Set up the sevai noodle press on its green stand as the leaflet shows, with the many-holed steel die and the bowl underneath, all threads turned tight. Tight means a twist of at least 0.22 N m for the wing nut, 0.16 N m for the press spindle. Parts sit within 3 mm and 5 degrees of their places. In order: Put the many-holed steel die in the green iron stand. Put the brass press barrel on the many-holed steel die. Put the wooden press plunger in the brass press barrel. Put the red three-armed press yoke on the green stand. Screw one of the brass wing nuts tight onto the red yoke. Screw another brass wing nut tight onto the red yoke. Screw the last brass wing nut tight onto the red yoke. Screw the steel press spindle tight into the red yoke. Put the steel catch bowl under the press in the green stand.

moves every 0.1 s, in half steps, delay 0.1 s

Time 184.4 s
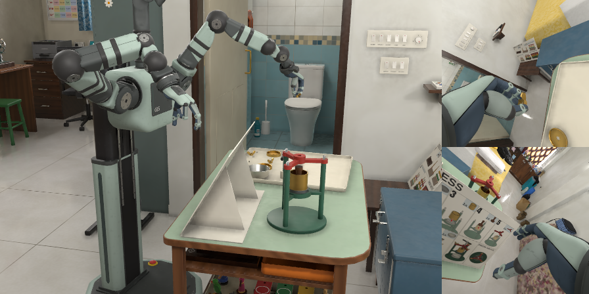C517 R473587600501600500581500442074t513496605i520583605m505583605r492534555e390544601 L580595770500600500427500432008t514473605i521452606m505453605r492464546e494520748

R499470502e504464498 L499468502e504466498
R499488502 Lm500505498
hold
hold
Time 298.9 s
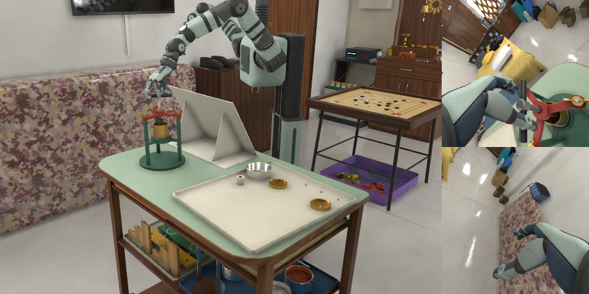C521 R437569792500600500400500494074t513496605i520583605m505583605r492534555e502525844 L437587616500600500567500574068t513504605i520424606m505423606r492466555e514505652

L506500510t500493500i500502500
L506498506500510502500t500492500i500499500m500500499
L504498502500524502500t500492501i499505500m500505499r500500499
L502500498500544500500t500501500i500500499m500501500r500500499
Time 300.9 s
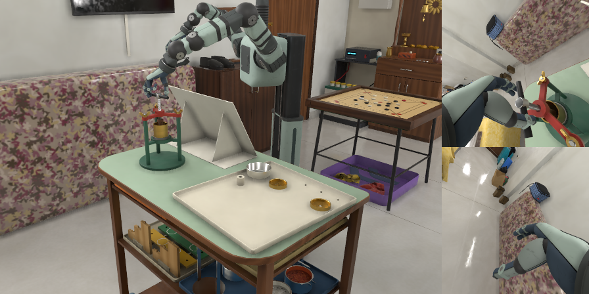C521 R437569792500600500400500494074t513496605i520583605m505583605r492534555e502525844 L436587618500600500595500468057t516496605i519426606m505427605r492466555e522513633

L502498498500512500500t498478498i500511499m500510498
L502498500500512500500t497480498m500508499r500500497
L500498500500512500500t496488499i501506500m500501500
L500498502500512500500t494496500i501503500m500496501r500500498
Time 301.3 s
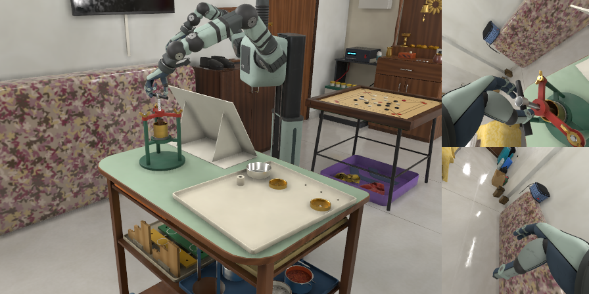C521 R437569792500600500400500494074t513496605i520583605m505583605r492534555e502525844 L437587618500600500592500461042t520487605i518429605m505436604r492466553e521515632

L500498502500510500500t493500500i501502500m500495501r500500498
L500498502500512500500t492501500i502501500m500496501r500500498
L502498500500498500500t492501500i502500500m500497500r500499498
hold
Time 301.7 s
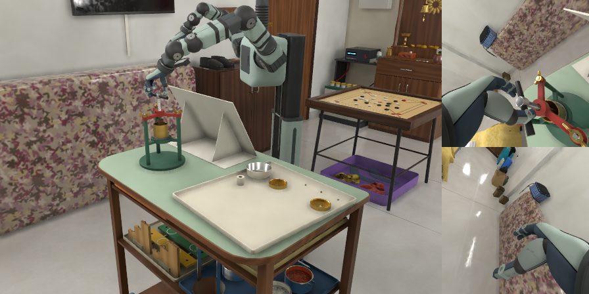C521 R437569792500600500400500494074t513496605i520583605m505583605r492534555e502525844 L436587618500600500590500456047t522490605i518429605m505430605r492466551e520516632

hold
hold
hold
L504498500500482500500r500500501
L504498502500462500500t493502499i502499500m500499500r500501503
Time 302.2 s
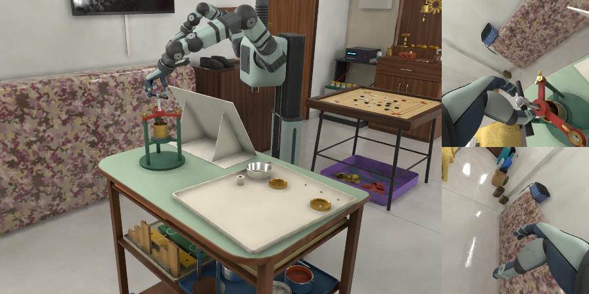C521 R437569792500600500400500494074t513496605i520583605m505583605r492534555e502525844 L436587618500600500591500460048t520490605i518429605m505429605r492465550e521515632

L504494502500454502500t494505499i501498500m500497500r500501505
L504486502500456500500t496506500i501497500r500501505
L504460500500470500500i500498500
L506436494500480500500t499502500
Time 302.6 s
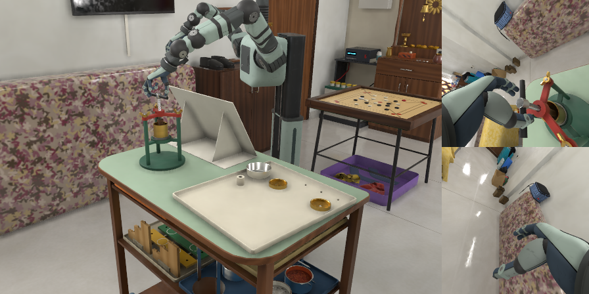C521 R437569792500600500400500494074t513496605i520583605m505583605r492534555e502525844 L437586618500600500599500488054t513494604i520427605m505427605r492466554e523510636

L516430472500468500500
L526440450500446500500
L536466440498434500500
L542492438498428500500
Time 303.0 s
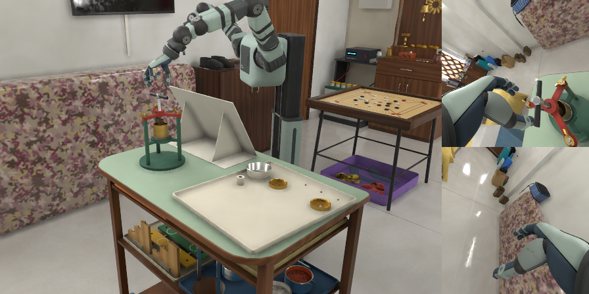C521 R437569792500600500400500494074t513496605i520583605m505583605r492534555e502525844 L439573613500600501599500513057t513496604i520426605m505426605r492466556e528503640

L548512442498428500500
L552522444498428502500
L556530448498428502500
L560534452498428502500
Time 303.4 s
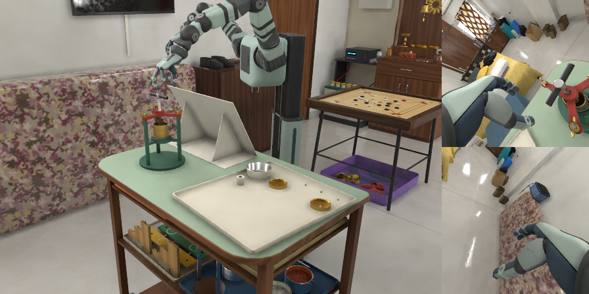C521 R437569792500600500400500494074t513496605i520583605m505583605r492534555e502525844 L448574601499600499580501561057t513496604i520426605m505426605r492466556e530500644

L564540456498428502500
L566542460496428502500
L568544462496428500500
L570546466496428500500
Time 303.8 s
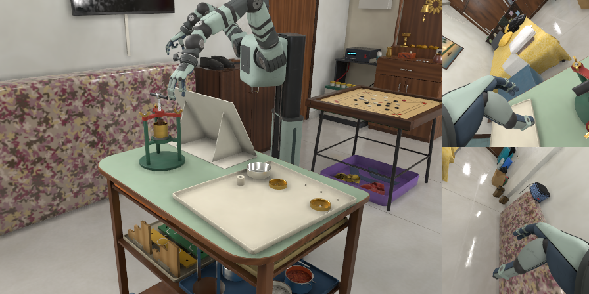C521 R437569792500600500400500494074t513496605i520583605m505583605r492534555e502525844 L461582591498600497539504592057t513496604i520426605m505426605r492466556e526500646

L572548470494426500500
L574550474494426500500
L574550478494428498500
L576552480494428498500
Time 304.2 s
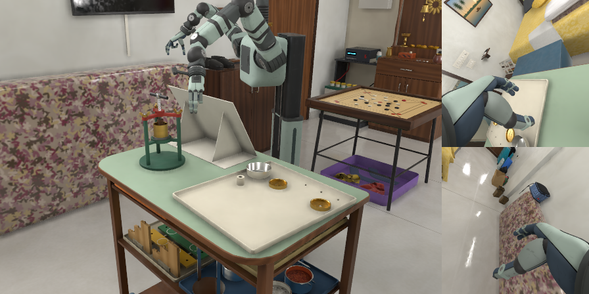C521 R437569792500600500400500494074t513496605i520583605m505583605r492534555e502525844 L476592585501600493488507599057t513496604i520426605m505426605r492466556e518505646

L576554482494428496500
L576556486494428496500
L576558490494428494500
L578560492494428492500
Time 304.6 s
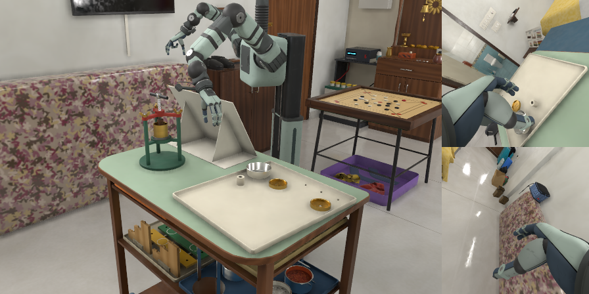C521 R437569792500600500400500494074t513496605i520583605m505583605r492534555e502525844 L491603581507599490440512579057t513496604i520426605m505426605r492466556e510515641

L578562494494428492500
L578564496496428492500
L578570498498430490500
L576576502498432490500
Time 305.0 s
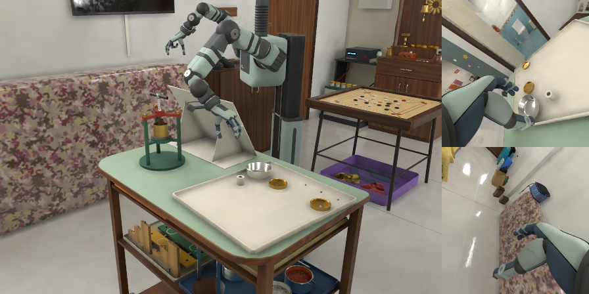C521 R437569792500600500400500494074t513496605i520583605m505583605r492534555e502525844 L507616580517598493410518539057t513496604i520426605m505426605r492466556e504531634

L566578504498442492500
L552574504500454494500
L534562504502470496500
L518550504500484498500
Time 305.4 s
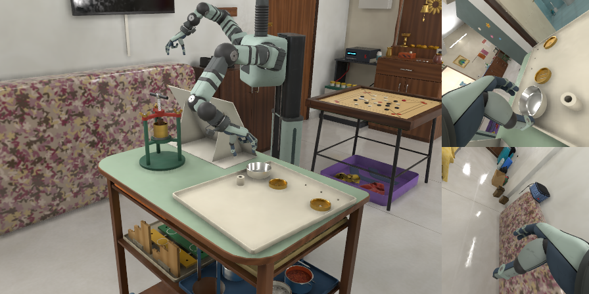C521 R437569792500600500400500494074t513496605i520583605m505583605r492534555e502525844 L521632580524597500403524498057t513496604i520426605m505426605r492466556e503552628

L508532504500494498500
L504516502
hold
L500502502
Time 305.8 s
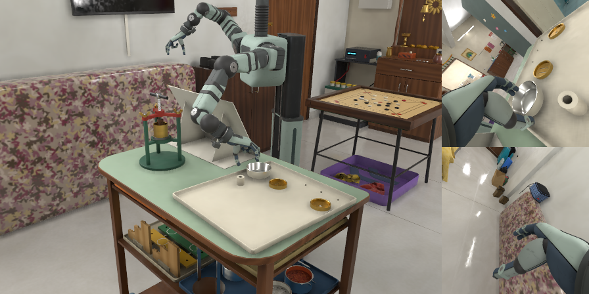C521 R437569792500600500400500494074t513496605i520583605m505583605r492534555e502525844 L523640581526596503404526491057t513496604i520426605m505426605r492466556e503561628

hold
hold
L502498500
hold
hold
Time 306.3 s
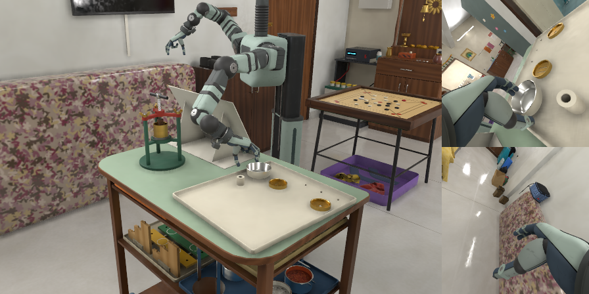C521 R437569792500600500400500494074t513496605i520583605m505583605r492534555e502525844 L523640581526597503404526491057t513496604i520426605m505426605r492466556e503561628

hold
hold
L502498502
L502498504
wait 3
L502502504t500496500i500504500m500504500
L502506504t500492500i500507500m500507500
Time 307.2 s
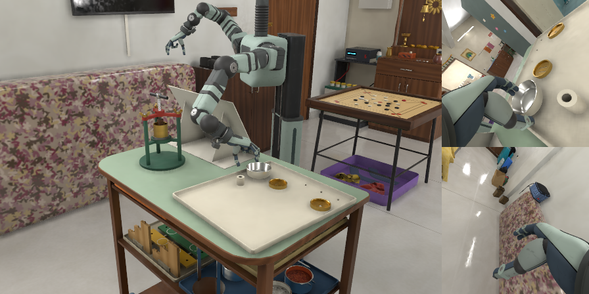C521 R437569792500600500400500494074t513496605i520583605m505583605r492534555e502525844 L523640581526597503404526491057t513496604i520426605m505426605r492466556e503561628

L502506504500498502500t500489500i500510500m500510500
L502506504t500488500i500511500m500511500
L502506504t500498500i500501500m500501500
L502508504t500491499i500504500m500503500r500500498
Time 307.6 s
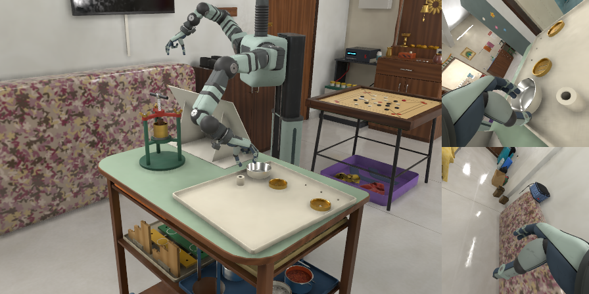C521 R437569792500600500400500494074t513496605i520583605m505583605r492534555e502525844 L523641582525597503404525490037t513485604i520436605m505436605r492466556e503561627

L502512504t500501500r500499500
L502516504t500497500i500505500m500504500r500500501
L502516502t500497500i500502500m500502500r500500501
L502516502t501487498i500506499m500505499r500500498
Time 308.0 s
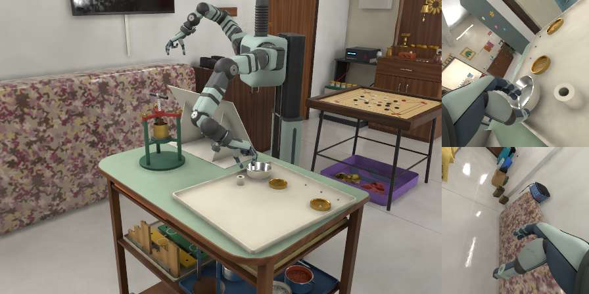C521 R437569792500600500400500494074t513496605i520583605m505583605r492534555e502525844 L523644582525597503404525490030t513482604i520440605m505439605r492466555e503564627

L502518502t500499500i500501500m500501500r500500499
L502516502t500496499i500503499m500503499
L502510502t499506501i500498501m500499501r500500501
hold
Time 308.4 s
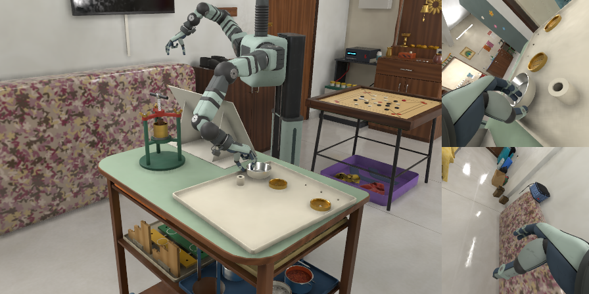C521 R437569792500600500400500494074t513496605i520583605m505583605r492534555e502525844 L523648582525597503404526490021t513476604i520443605m505442604r492466554e503567628

Lt500504501
Li500499500
Lt500498500i500503500m500502500
L502498500t500494500i500507500m500505500
Lm500505500
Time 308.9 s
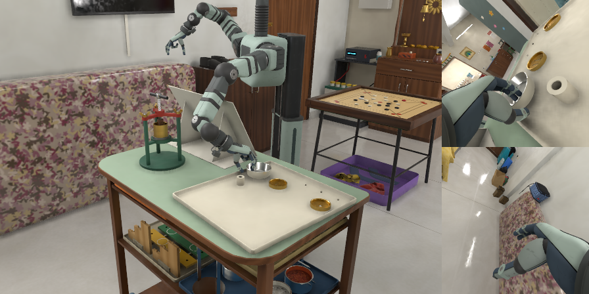C521 R437569792500600500400500494074t513496605i520583605m505583605r492534555e502525844 L523648582525597503404525490025t513480605i520442606m505442605r492466555e503567628

Lt500495500i500507499m500505500
Lt500496500i500507499m500505500
Lt500496500i500506500m500505500
Lt500496500i500505500m500505500
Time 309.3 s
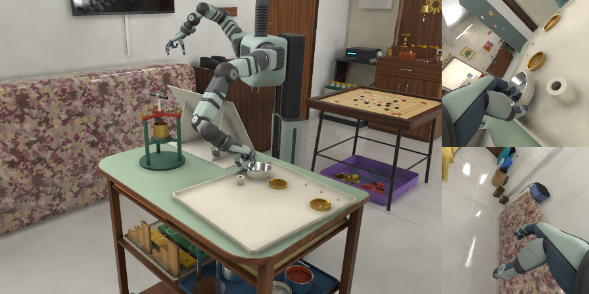C521 R437569792500600500400500494074t513496605i520583605m505583605r492534555e502525844 L523648582525597503404525490011t513473605i520451605m505448605r492466555e503568628

Lt500495500i500505500m500505500
Lt500495500i500505500m500505500
Lt500495500i500502500m500506500
Lt500496499i499503499m500502499
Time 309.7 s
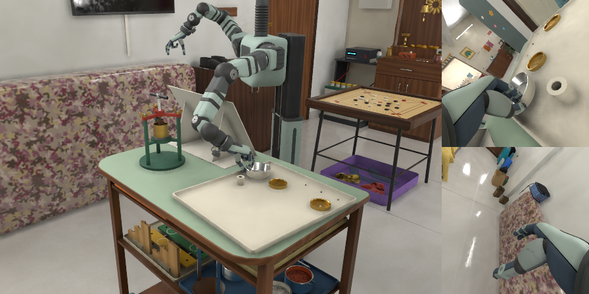C521 R437569792500600500400500494074t513496605i520583605m505583605r492534555e502525844 L523648582525597503404525490002t513469605i520456606m505454606r492466555e503568628

Lt501492497i498505498m499503498r500500498
Lt501490496m499503497
Lt501488496i499507498m499506497r500500497
hold
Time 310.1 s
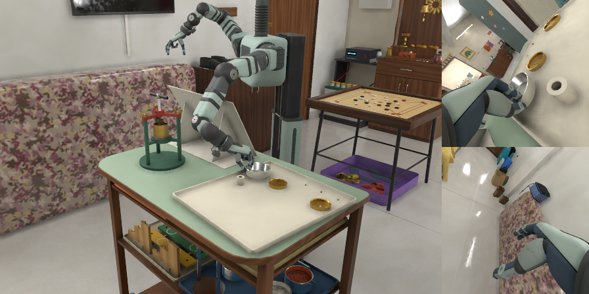C521 R437569792500600500400500494074t513496605i520583605m505583605r492534555e502525844 L523648582525597503404525490000t513468605i520457606m505454606r492466554e503568628

Lr500500498
Lr500500498
L502494502r500500498
L502466502r500500498
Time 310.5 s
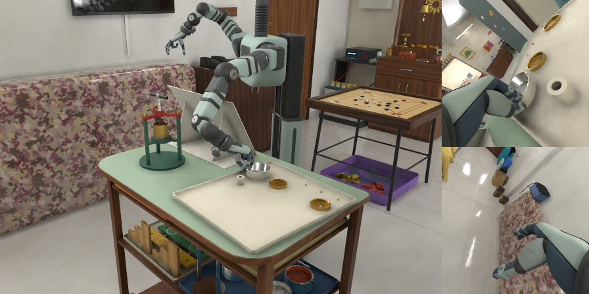C521 R437569792500600500400500494074t513496605i520583605m505583605r492534555e502525844 L523648582525597503404525490000t512468605i521458606m505455605r492466551e503568628

L502432500r500500498
L504404500
L504388502e494404514
L504382502t502488496r500499499e492406524
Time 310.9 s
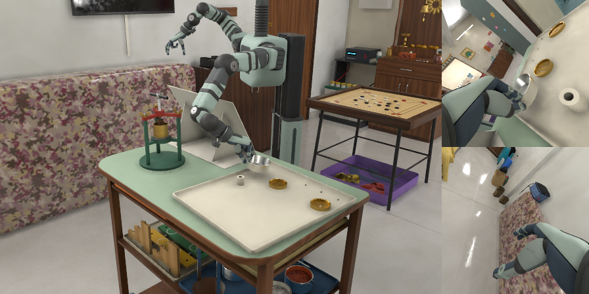C521 R437569792500600500400500494074t513496605i520583605m505583605r492534555e502525844 L523637582525597503404525490000t512469605i521458606m505455606r492466549e503557627

L504380502e490416532
L504382502e490426538
L504382502
L504384502i497506498r500499499
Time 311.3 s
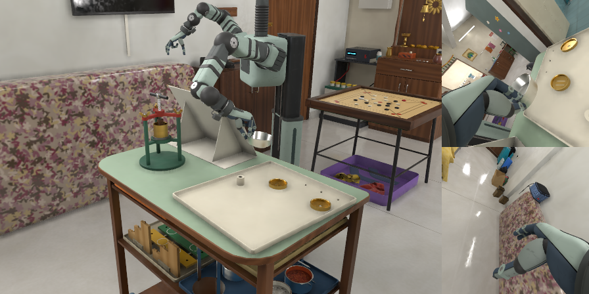C521 R437569792500600500400500494074t513496605i520583605m505583605r492534555e502525844 L523612582525597503404525490000t512469605i521458606m505455606r492465548e503537633

L504386502
L504388502498498498500
L502394500
L502414500
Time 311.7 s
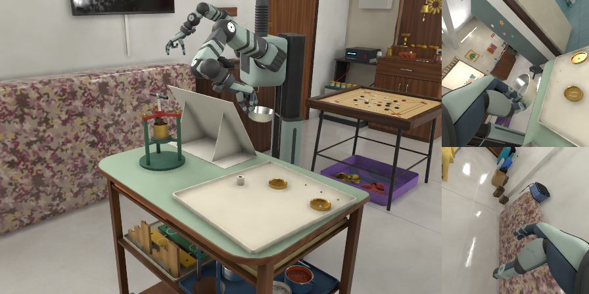C521 R437569792500600500400500494074t513496605i520583605m505583605r492534555e502525844 L523588582525597503404525490000t512468605i519458606m505455606r492464547e500528642

L502436502
L504464502
L504486500
hold
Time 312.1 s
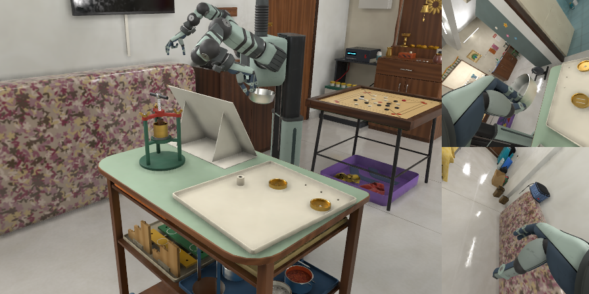C521 R437569792500600500400500494074t513496605i520583605m505583605r492534555e502525844 L523574582525597502404525490000t512468605i519458606m505455606r492464547e497527647

hold
hold
hold
hold
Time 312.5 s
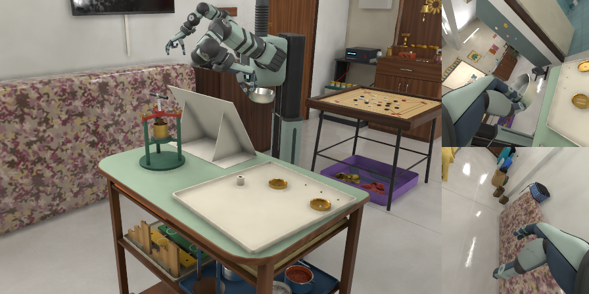C521 R437569792500600500400500494074t513496605i520583605m505583605r492534555e502525844 L523574582525597502404526490000t512468605i519458606m505455606r492464547e497527647

L504500502
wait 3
B501498501
B504492504
B508483508
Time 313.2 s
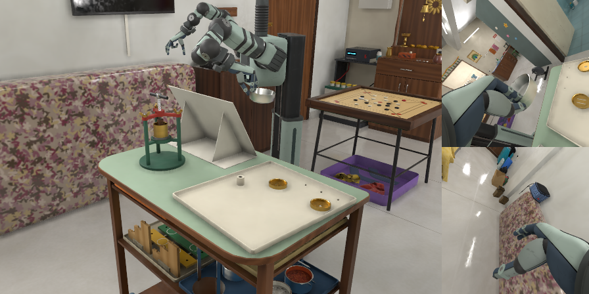C521 R437569792499600500400499494074t513496605i520583605m505583605r492534555e502525844 L523575582525597502404525489000t512468605i519458606m505455606r492464547e497527647

B512473513
B517464517
B521456520
B524450523
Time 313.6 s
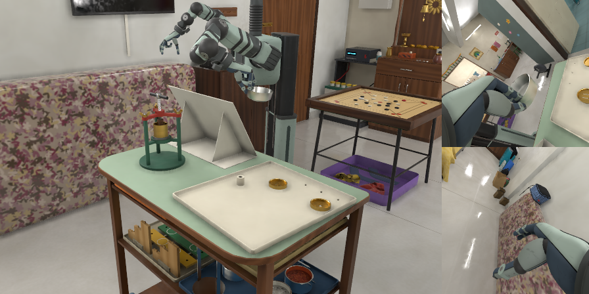C521 R427569797499600500401499490074t513496605i520583605m505583605r492534555e491525850 L521575591525597503404525486000t512468605i519458606m505455606r492464547e493527654

B527444526
L504500500 B529440528
B531437530
B532436530
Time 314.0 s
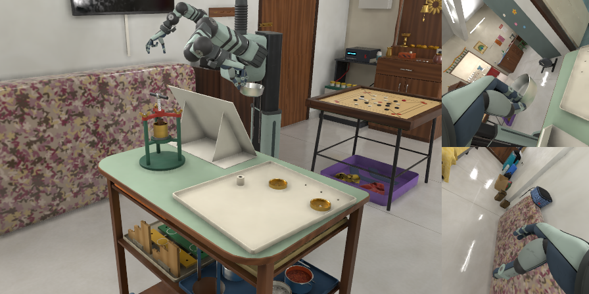C521 R405569807500600500402500482074t513496605i520583605m505583605r492534555e467525864 L515575609525597505406525478000t512468605i519458606m505455606r492464547e483527668

B532436530
B531437530
B530439529
B528443527
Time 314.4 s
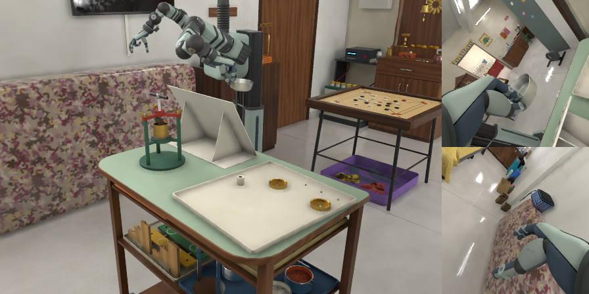C521 R380570816500600500404500474074t513496605i520583605m505583605r492534555e437525878 L507574628525597507408526470000t512468605i519458606m505455606r492464547e470527684

B525449524
B521456521
B517463517
Lt501488496i499505498 B513471513
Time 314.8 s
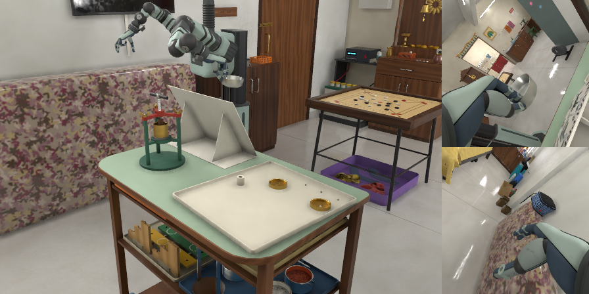C521 R360570821500600499405500467074t513496605i520583605m505583605r492534555e412525887 L499574642524597509410526464000t512468605i519458606m505455606r492464547e459527696

B509480509
B505490505
B504496502
B507495503
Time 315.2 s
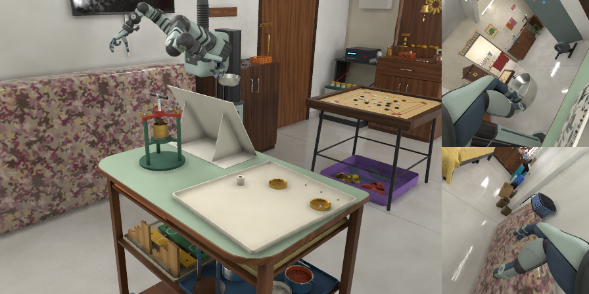C521 R353570823500600499406500465074t513496605i520583605m505583605r492534555e401525891 L497574647524597509411526462000t512469605i519459605m505455606r492464547e454527701

B513491506
B521485509
B528480511
B534475513
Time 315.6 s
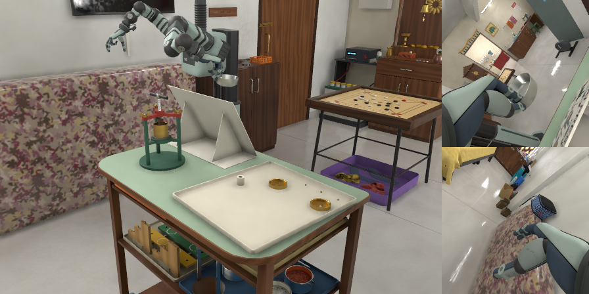C521 R347569820499600500407499463074t513496605i520583605m505583605r492534555e393525890 L493575647523597510412525460000t512469605i519459605m505455606r492464547e449528701

B540471516
B545468518
B550465520
B554463522
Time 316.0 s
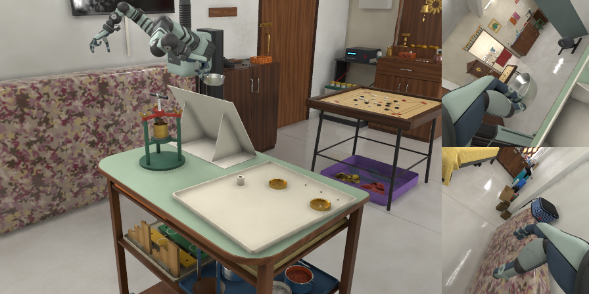C521 R324569815500600500409500459074t513496605i520583605m505583605r492534555e370525887 L479575650523597511414525456000t512469605i519459605m505455606r492464547e434528701

B557460523
B559459524
B560458524
Lt503487496i500503499m500506497 B561458525
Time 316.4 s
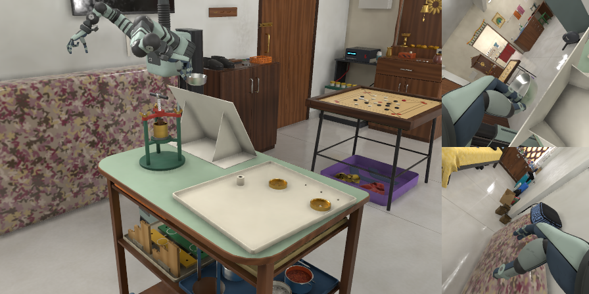C521 R295569806500600500412500453074t513496605i520583605m505583605r492534555e337525881 L460575651522597513417526450000t512469605i519459605m505455606r492464547e412528699

B560458525
B559459524
B557460523
B555462522
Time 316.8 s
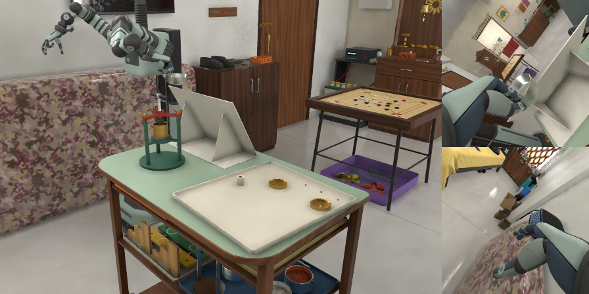C521 R265569795500600500415500447074t513496605i520583605m505583605r492534555e301525872 L441574652521597514421526445000t512469605i520458605m505455606r492464547e390527696

B551464520
B546468518
B540471516
B534476514
